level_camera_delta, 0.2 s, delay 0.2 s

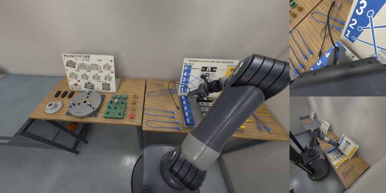R 342 566 485, -50 80 34, 57 0 82, 12. Base. Camera 663, 0 78 63, 100 0 0

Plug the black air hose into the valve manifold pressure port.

R500507500500500500488 B500500500
